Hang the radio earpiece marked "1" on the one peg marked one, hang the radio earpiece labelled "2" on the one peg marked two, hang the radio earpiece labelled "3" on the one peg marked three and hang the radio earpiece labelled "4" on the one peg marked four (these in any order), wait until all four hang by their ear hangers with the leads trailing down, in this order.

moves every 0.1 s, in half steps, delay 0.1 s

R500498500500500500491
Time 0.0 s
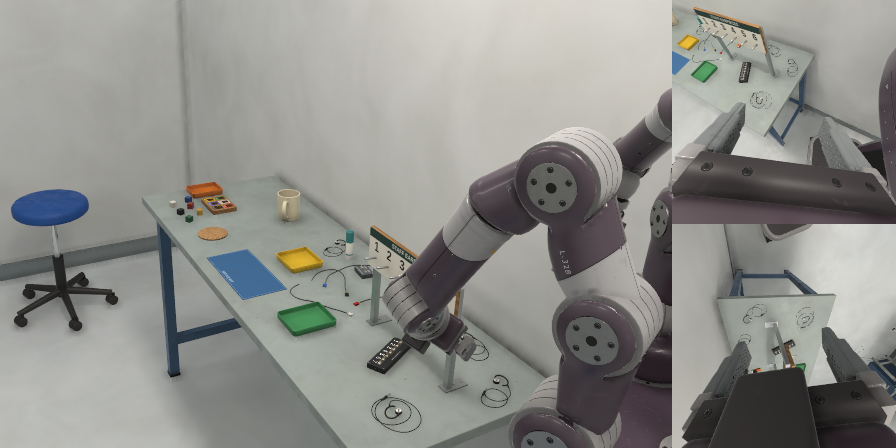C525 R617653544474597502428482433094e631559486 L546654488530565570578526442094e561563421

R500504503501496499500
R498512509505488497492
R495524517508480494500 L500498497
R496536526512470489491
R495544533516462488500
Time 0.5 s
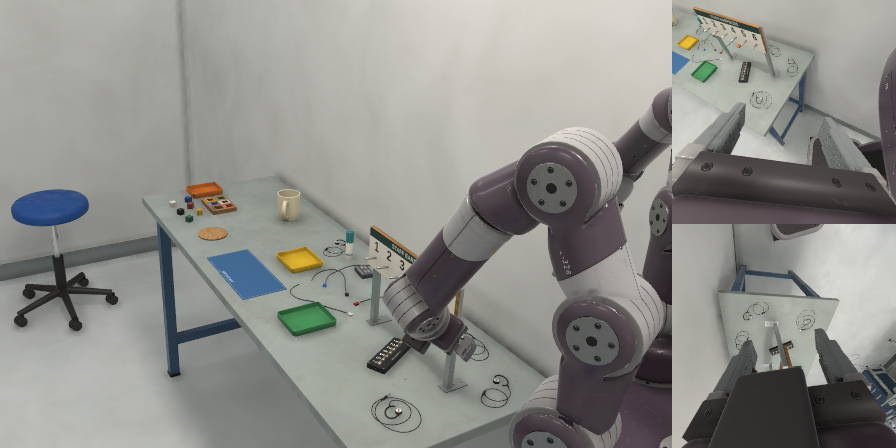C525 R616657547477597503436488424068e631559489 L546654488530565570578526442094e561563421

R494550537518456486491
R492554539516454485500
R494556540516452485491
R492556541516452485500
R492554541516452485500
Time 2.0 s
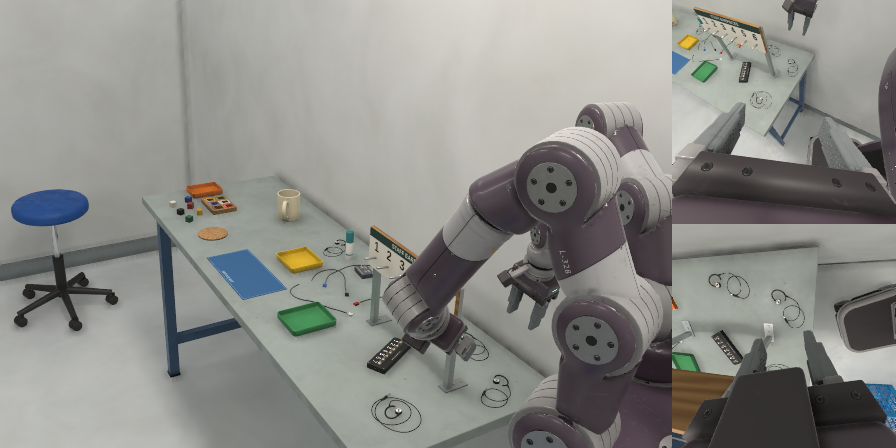C525 R609706582495597522568520430050e618587542 L546654488530565570578526442094e562563421

R491558537509450490500
R491560537509450490500e491558543
R492560536509450490500e492562541
R493560534511450488500e492560536
R495560533512450487500e490562532
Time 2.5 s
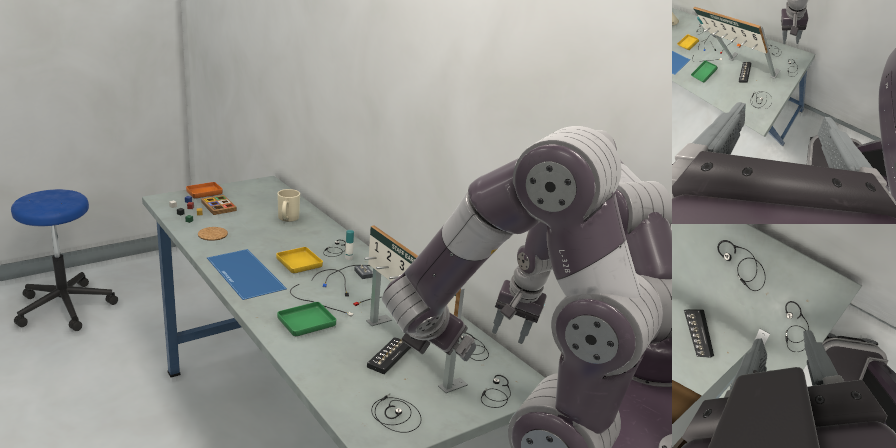C525 R606723593493596526594515470050e615603553 L546654488530565570578525442094e561563421

R495562530512450484500e489564530
R496560523511454485500e489560525
R497554516509460487500e493556520
R499540507507470490500
R500526503505480494500
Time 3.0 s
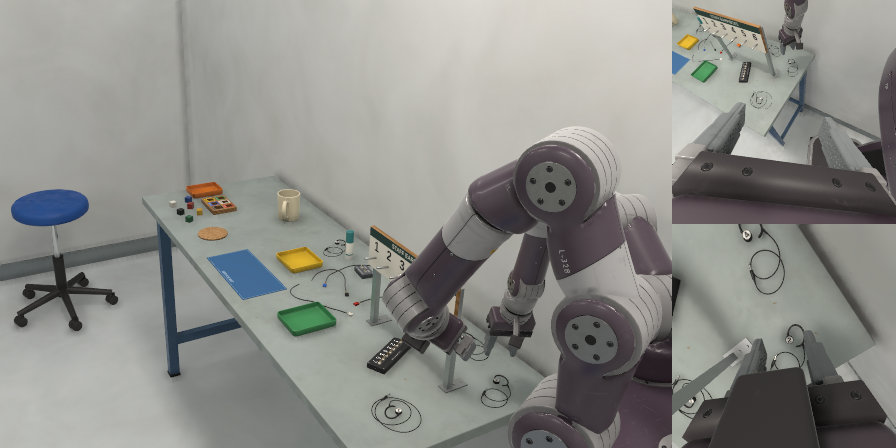C525 R604738599494595531600504508050e613616559 L546654488530565570578525442094e561563421

R500512500504488496500
hold
R500498497
hold
hold
hold
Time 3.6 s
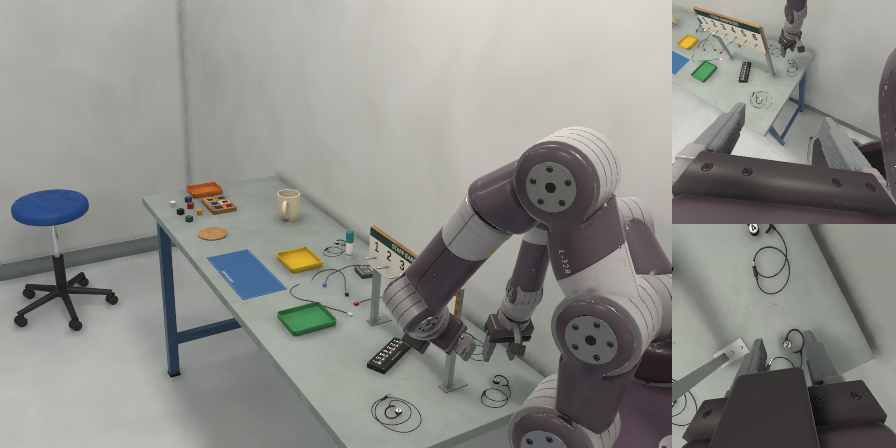C525 R604740599494594532599501515050e612620560 L546654488530565570578525442094e561563421

hold
R501496496
hold
R501496496
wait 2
R504512498500498500500
R507528498500496500500
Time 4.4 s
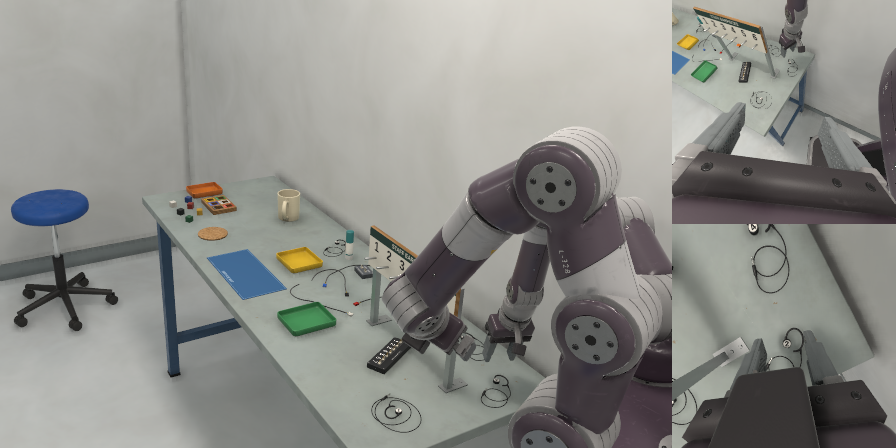C525 R604740599494594532599501515050e612620559 L546654488530565570578525442094e561563421

R510540495500494500500
R510544498500494500500
R508542497501496501500
R507534495501496501500
R504522496500498500500
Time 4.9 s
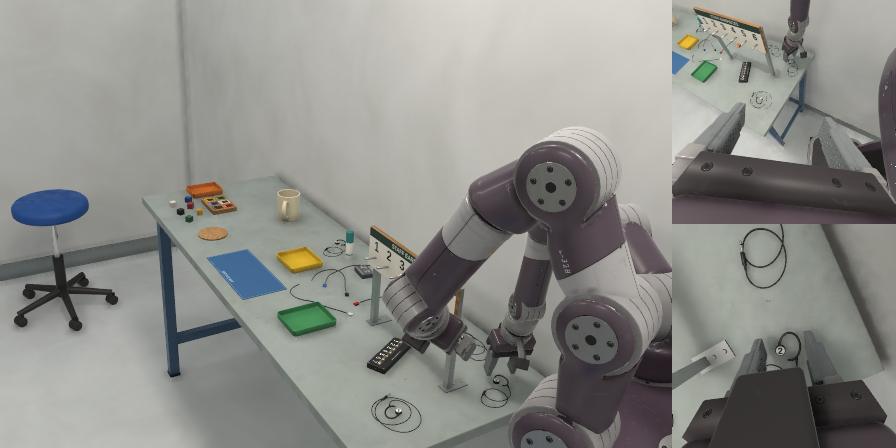C525 R607751599493595532598501519050e614630562 L546654488530565570578525442094e562563421

R500510497
R500506497
R500504497
R500502497
hold
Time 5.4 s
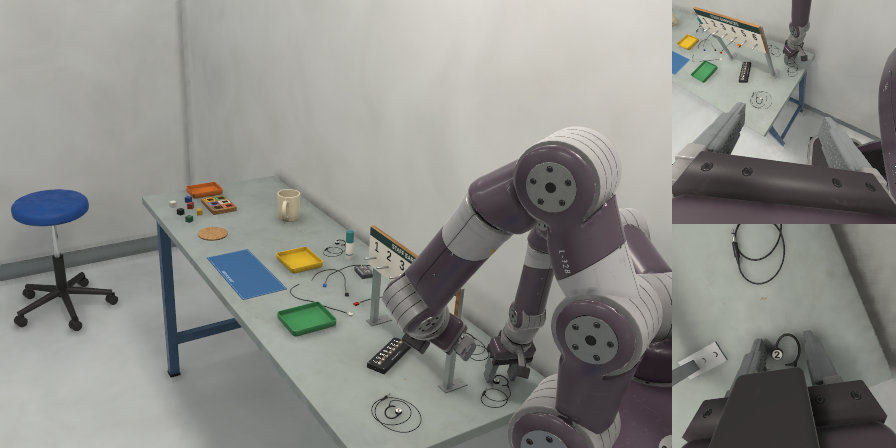C525 R607755599493595532598501520050e615634562 L546654488530565570578525442094e561563421

R500504497
hold
hold
R500504497499500501484
hold
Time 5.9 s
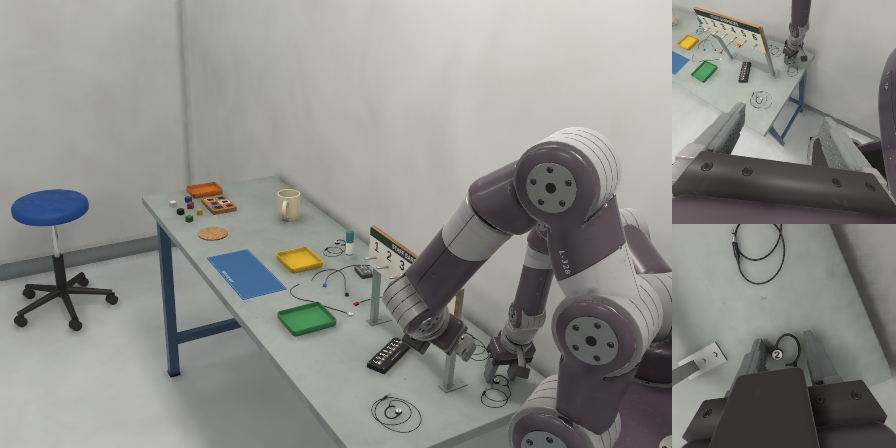C525 R607755599493595532598501520050e615634562 L546654488530565570578525442094e561563421

hold
hold
hold
R500504497501500501494
hold
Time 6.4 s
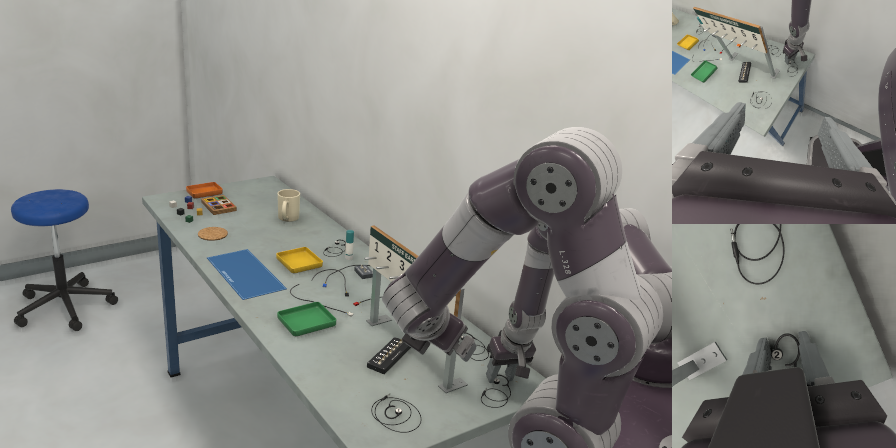C525 R607755599493594532598501520038e615634562 L546654488530565570578525442094e561563421

hold
R500486497
R500464497
R501432501504500498500
R501406501510500495500
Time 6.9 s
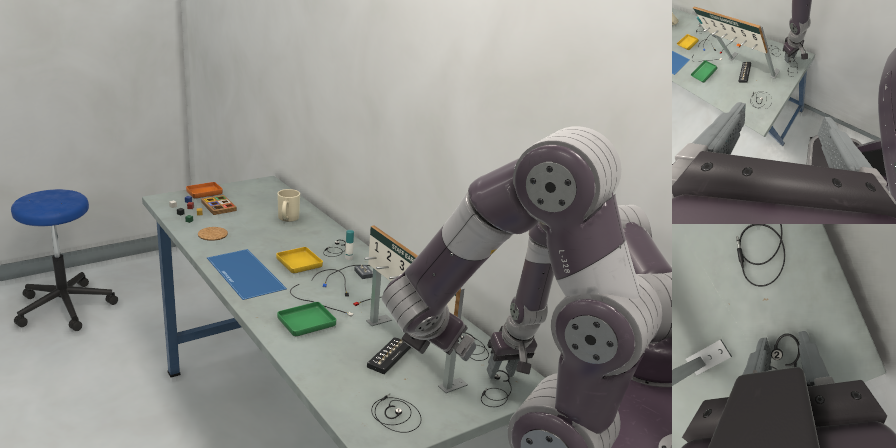C525 R607747599493594533598501520038e615627561 L546654488530565570578525442094e561563421

R501388501514500494500
R501380501515502492500
R503374503515502492500
R503374503517502493500
R503376503517502493500
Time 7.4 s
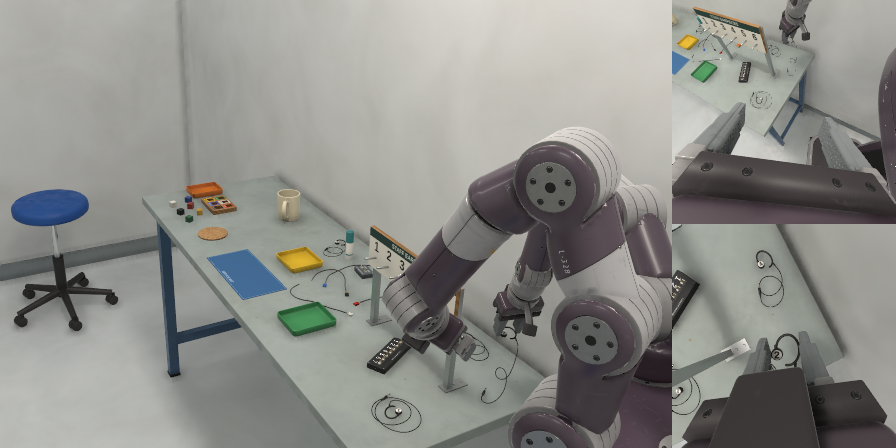C525 R607718600497589545598493519038e614604553 L546654488531565570578525442094e561563421

R501374501515502492500
R498374496515502492500
R492376491515500492500 L500498497
R485378481515498492500
R476382470517496493500
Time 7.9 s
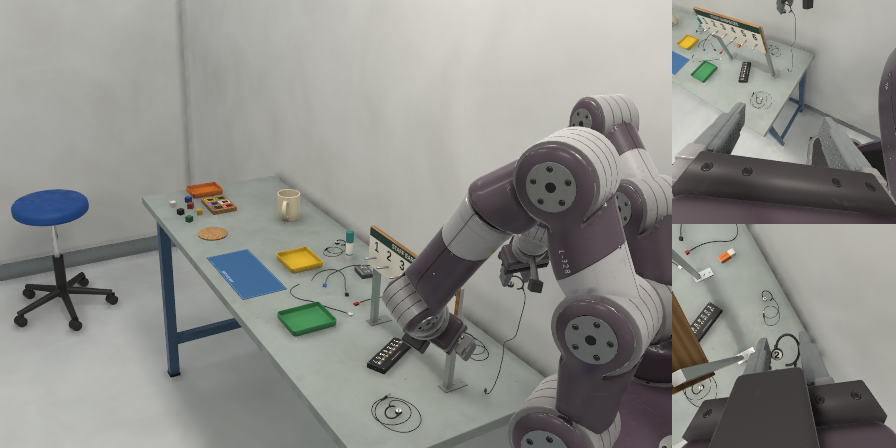C525 R606685599503581558597484517038e615580536 L546654488531565570578525442094e561563421

R464388460515492495500
R453398447515488495500
R441416434515484495500
R431434425517478496500
R422454417515474498500e513488426 Le500498500
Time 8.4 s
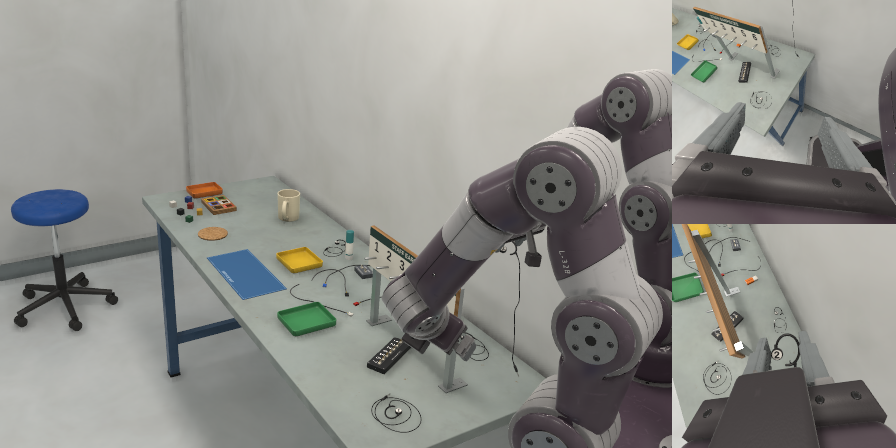C525 R593658585499571571594477524038e616564510 L546654488530565570578525442094e561563421

R417472413516472501500
R413486411517470502500
R408492417520468505500
R394492432526466513500
R383492451531468520500
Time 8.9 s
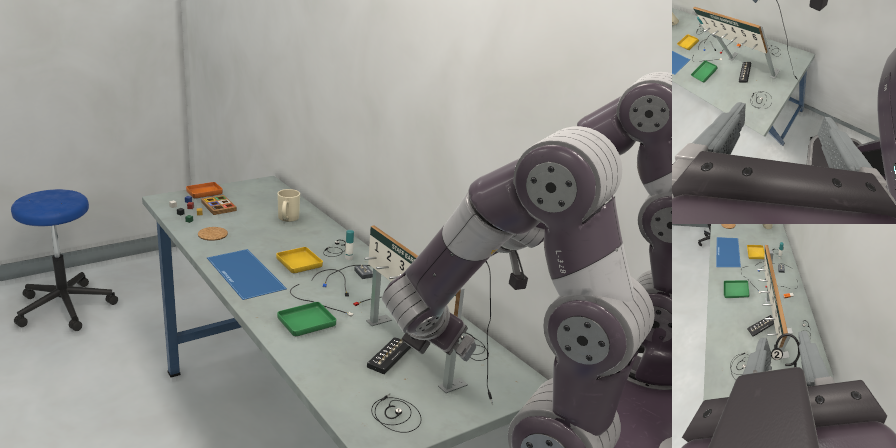C525 R567652561475554580585472545038e613563496 L546654488530565570578526442094e561562421

R376490483531478525500
R376490515531486528500
R389490549533496529500
R408490570531504531500
R429492576527508527500
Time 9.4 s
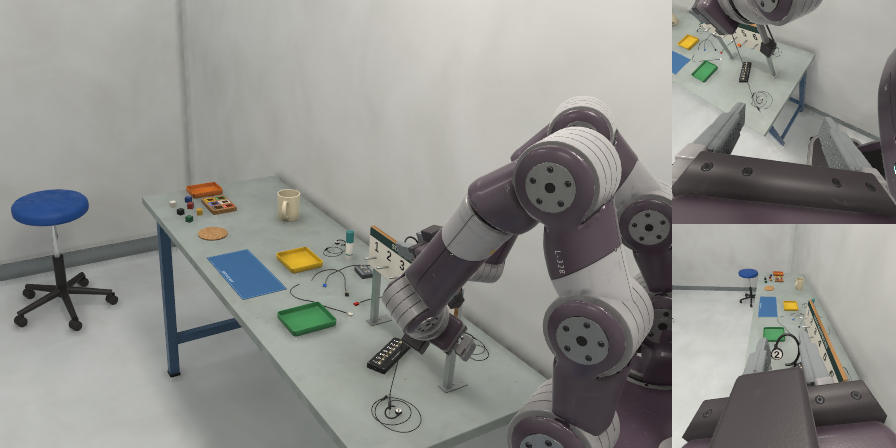C525 R536650568460521589587479544038e588577503 L545654488530565570578526442094e561562421

R450492571524508521500
R470492551518508516500
R483494531511506512500
R492496515
R499498504501500501500
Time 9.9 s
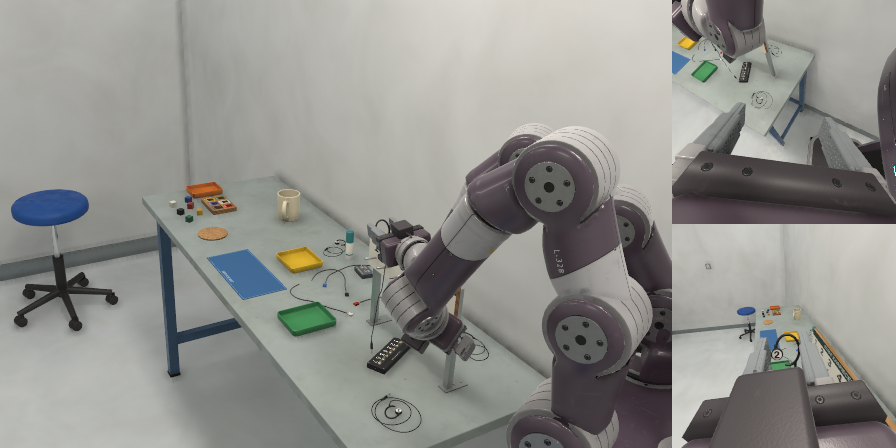C525 R527649580464504593592486536038e579587510 L546654488530565570578525442094e562562421

hold
hold
hold
hold
R503498500
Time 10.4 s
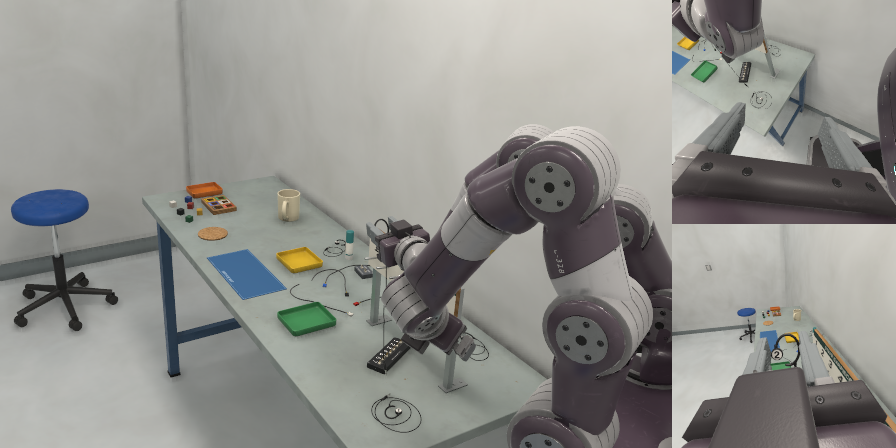C525 R527649581464504593592486536038e579588511 L546654488531565570578525442094e561562421

hold
hold
hold
hold
B501502498
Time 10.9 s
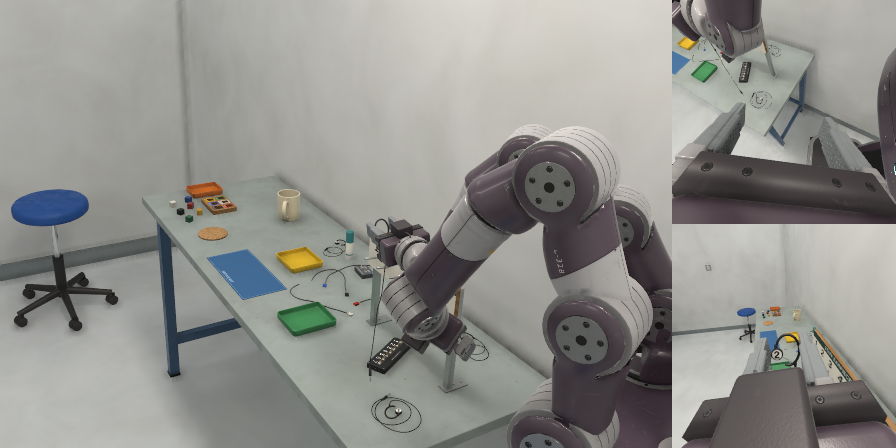C525 R527649581464504593592486536038e579588511 L546654488530565570578525442094e561562421

B503506494
B506511491
B509515487
B511518484
B513522480
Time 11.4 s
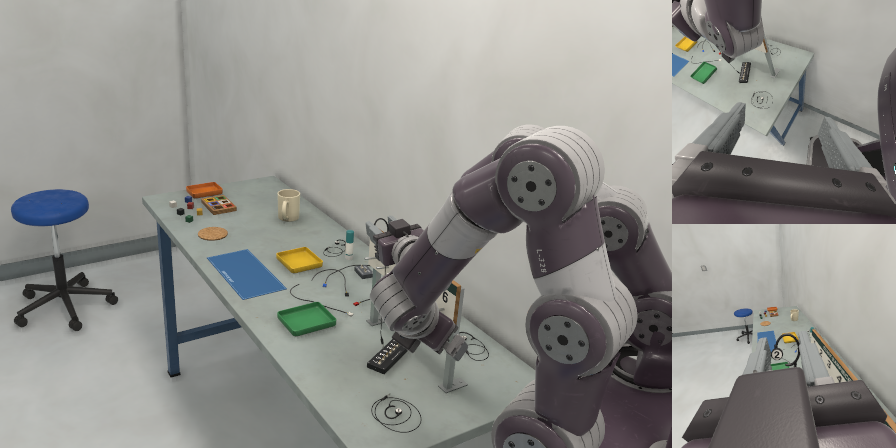C525 R526649582468504595594486532038e575588510 L541654488533565568575525439094e554563421

B515526476
B517529473
B519533470
B522536467
B524540464
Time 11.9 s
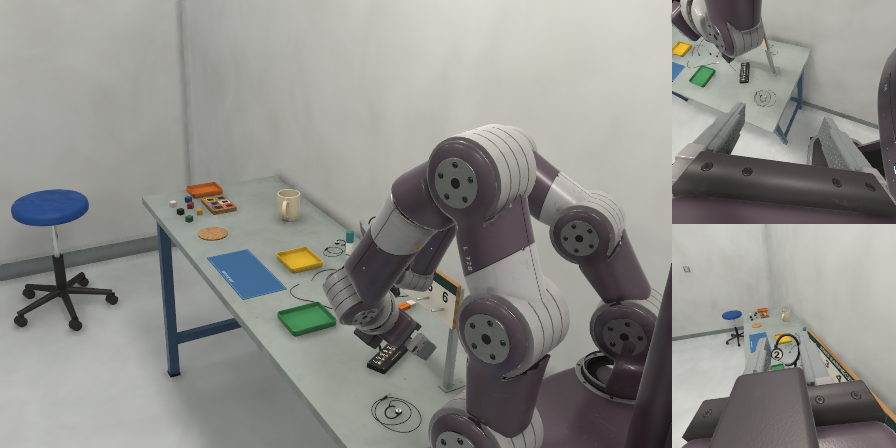C525 R524649584478504598597486522038e564588507 L528654489540565564568526432094e533563421

B525543461
B528546458
B530548456
B531550453
B533553451
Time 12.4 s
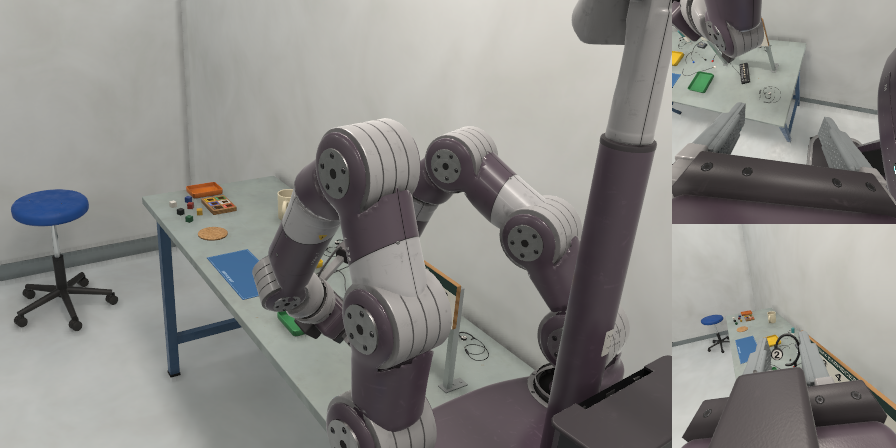C525 R520649587492504600599486508038e551588506 L511654493549565558558526422094e510563424

R500500500 B534555450
B535557447
B536559445
B537560444
B539562443
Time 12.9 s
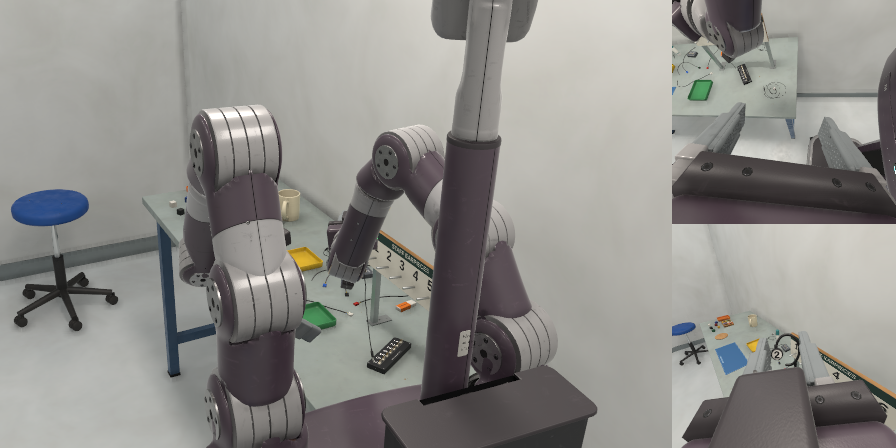C525 R515649593515504599598486486038e526588508 L486654503561565546539526412094e467563438

B539562443
B539563442
B540563442
B541564441
B539563441
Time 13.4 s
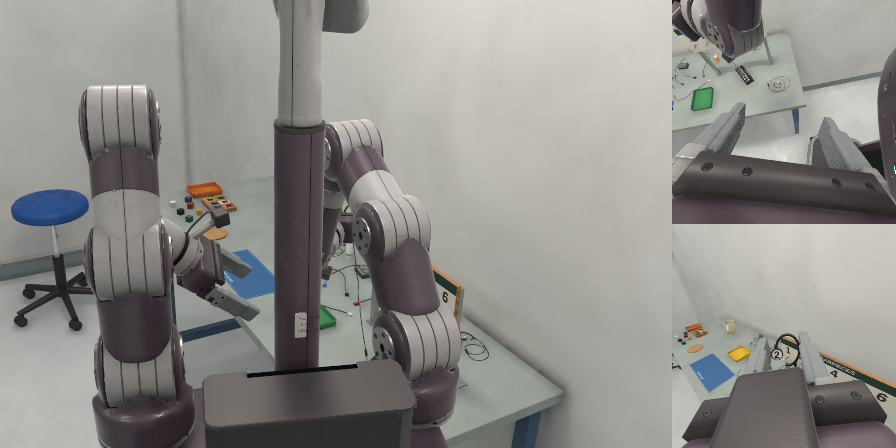C525 R512649601536504593593486465038e504588515 L463654520569565531519525405094e431563460

B539563441
B539562442
B539562443
B538561444
B537560445
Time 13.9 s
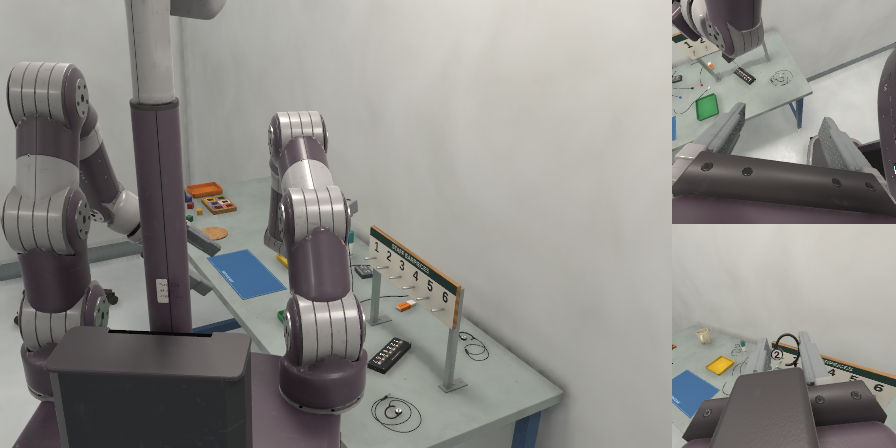C525 R511649608554504584584486447038e488588524 L447654538574565517500525403094e406563483

B536557447
B535556448
B534554450
B532551453
B530549455
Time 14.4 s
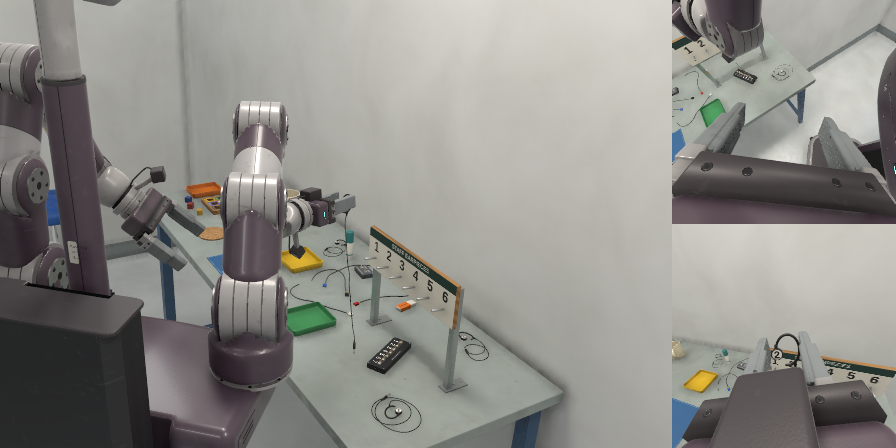C525 R511649615569504572572486432038e471588538 L435654559576565502481525405094e383563514

B528547457
B526544459
B525541462
B523538465
B521535468
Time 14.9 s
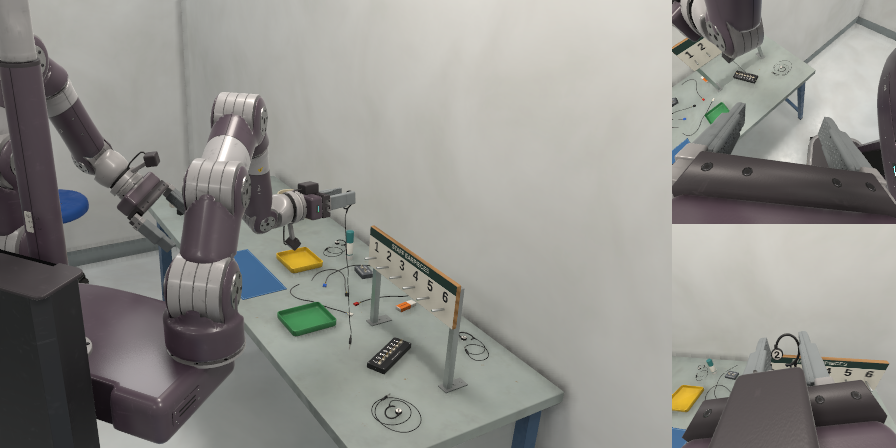C525 R512649620580504560560486421038e461588550 L428654577575565490466525409094e370562541

B518531472
B516528475
B514524478
B512520482
B509516485
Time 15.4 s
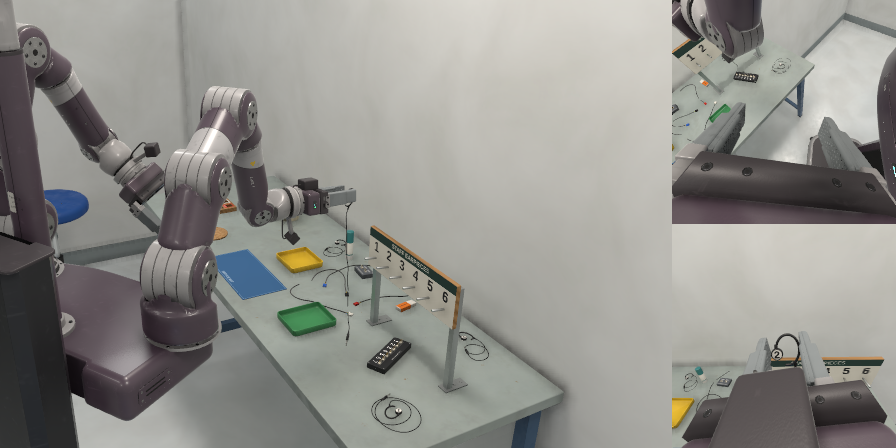C525 R513649624586504552552486415038e454588561 L425654590574565482457525413094e363562562

B507512489
B505509493
B502504496
hold
hold
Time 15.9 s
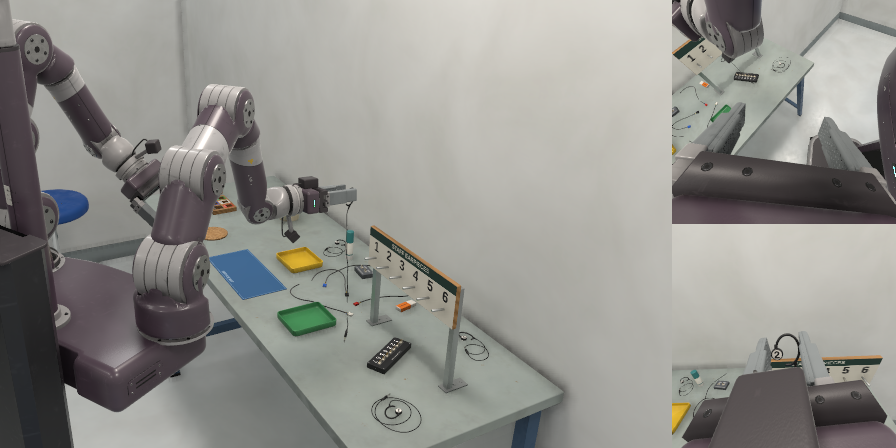C525 R514649625587504549549486414038e453588563 L425654593574565480455525415094e361562567

hold
hold
hold
hold
hold
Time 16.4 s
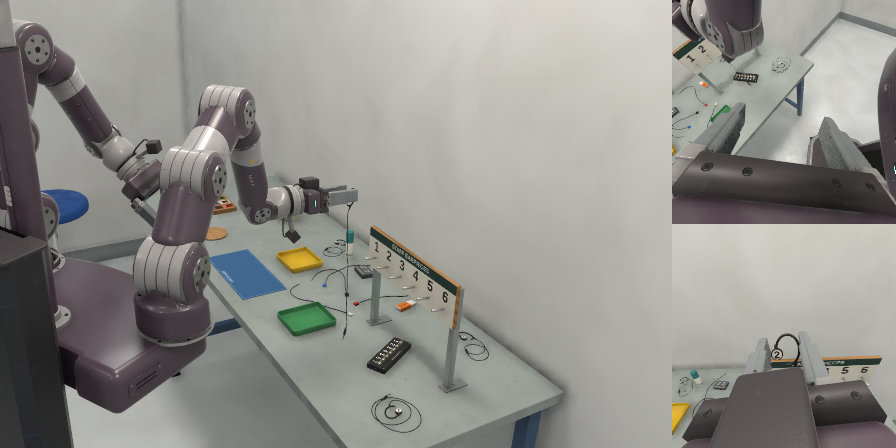C525 R514649625587504549549486414038e453588563 L425654593573565480455525415094e362563567

hold
hold
hold
hold
hold
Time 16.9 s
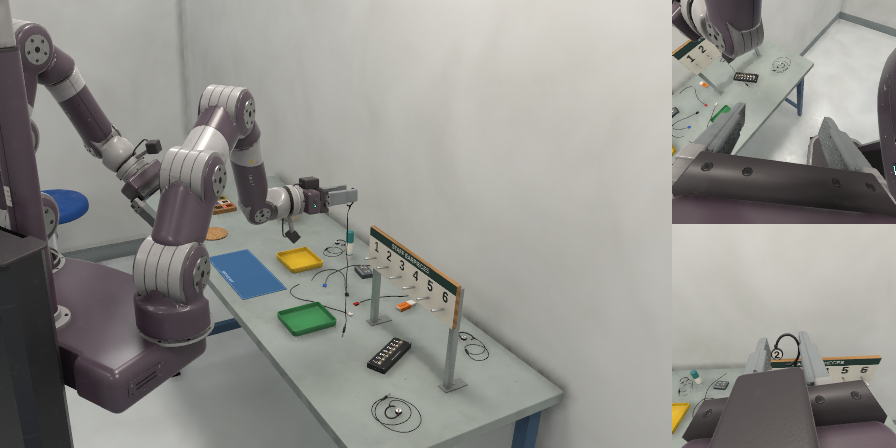C525 R514649624587504549549486414038e453588563 L425654592573565480455525415094e362562567

hold
R497514500501500499500
R497532503501498496500
R495554509504498493500
R492572512505498491500
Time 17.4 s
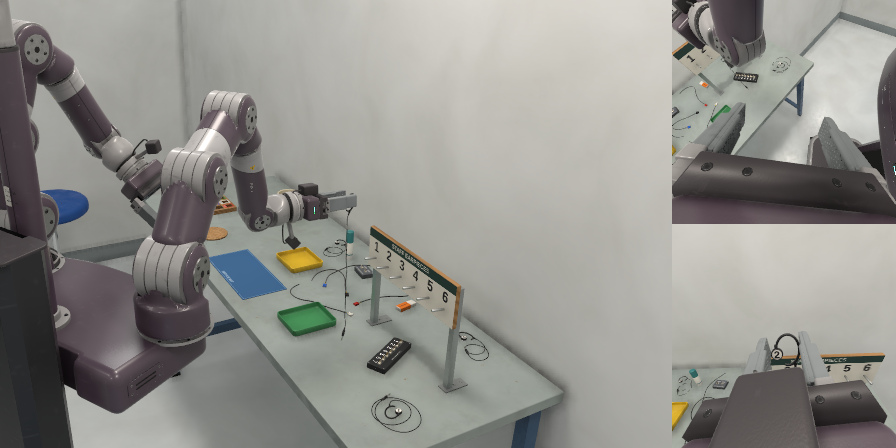C525 R514654625587502550549486414038e454591566 L425654592573565480455525415094e362562567

R491588513504498490500
R489596515505496488500
R488602513505496488500
R488600513505496488500
R489590512504496490500
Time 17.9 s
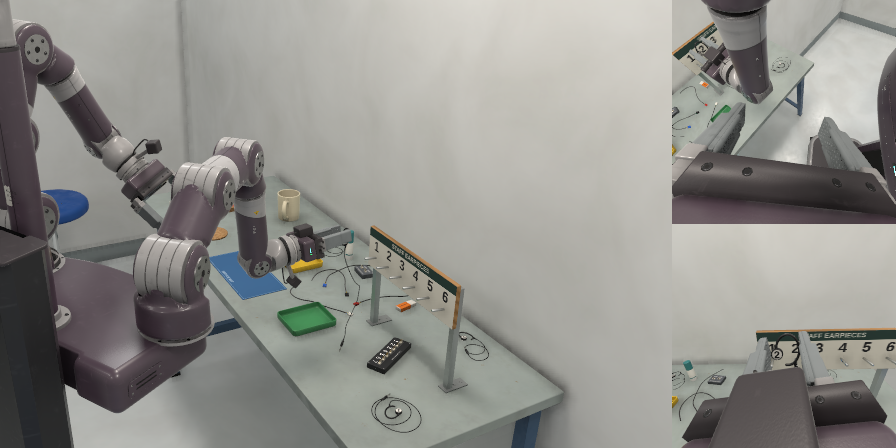C525 R512680630586491551549485414038e455617579 L425654593573565480455525415094e361562567

R491576508504498493500
R492554506501498496500
R496534504
R497516500
hold
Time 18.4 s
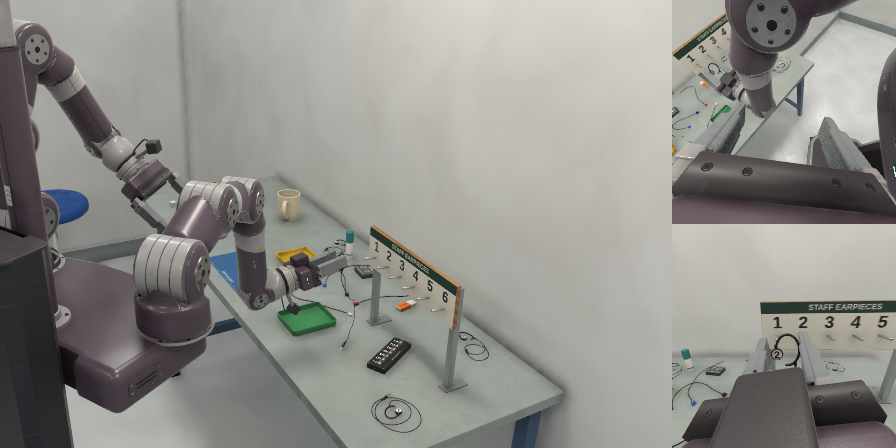C525 R510696633584485552550484415038e455639582 L425654593573565480455525415094e361562567

hold
hold
hold
hold
hold
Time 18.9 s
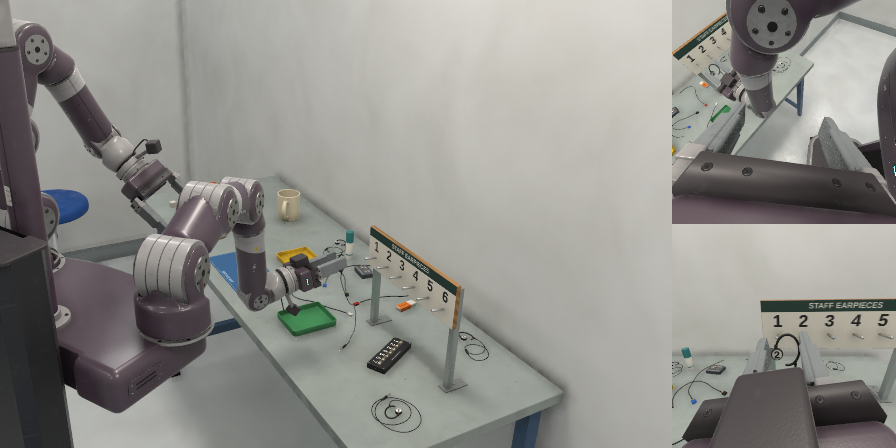C525 R510696633584486552550484415038e455639582 L425654593573565480455525415094e362562567

R515504498
R534510498
R549514499501502501500
R557518500
R558518501500502500500
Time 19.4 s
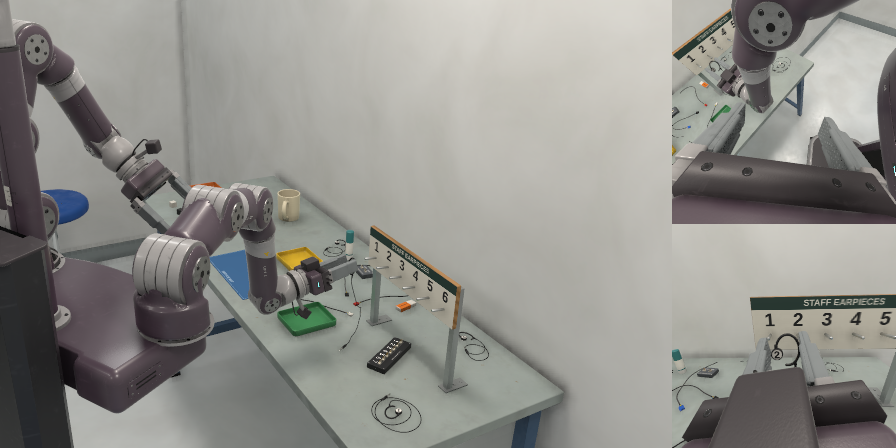C525 R519698633585485551549485414038e460642581 L425654593573565480455525415094e362562567

R557514503
R549510509
R539508513
R532504515
R525504514
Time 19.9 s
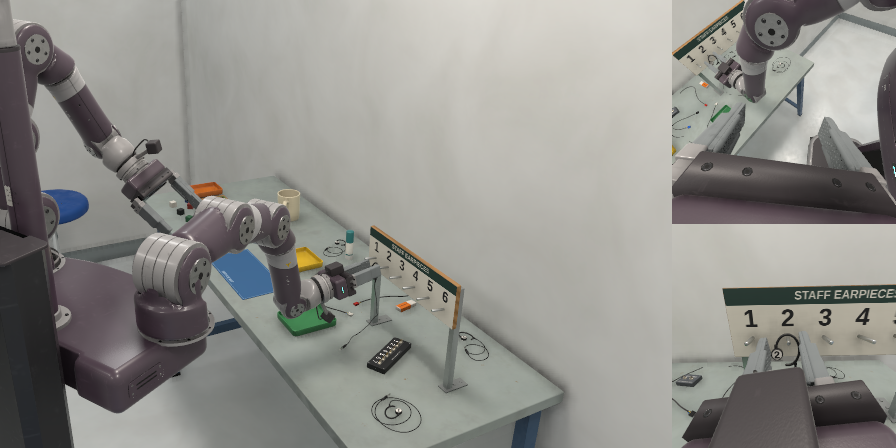C525 R533702636585485550548484414038e469651578 L425654592573565480455525415094e361562567

R519506509
R510512504
R503510500
R499508499
R499504499
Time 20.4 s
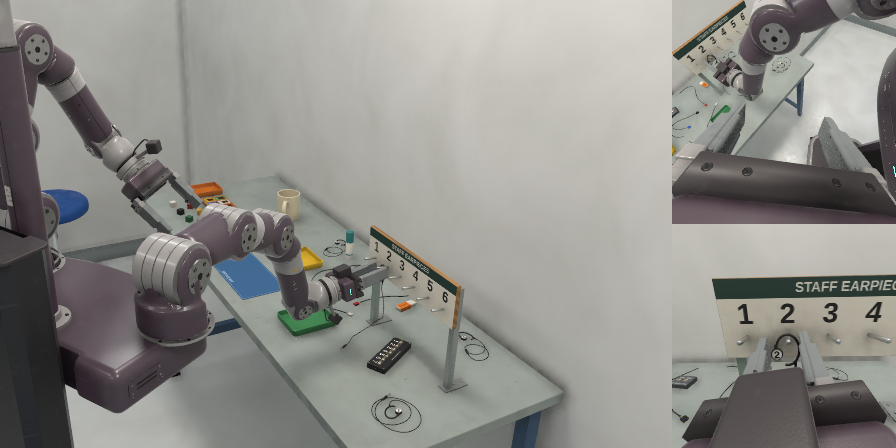C525 R536704638585485550548484414038e470655577 L425654592573565480455525415094e361562567

hold
hold
hold
R499502499499500501514
R499502499499500501509
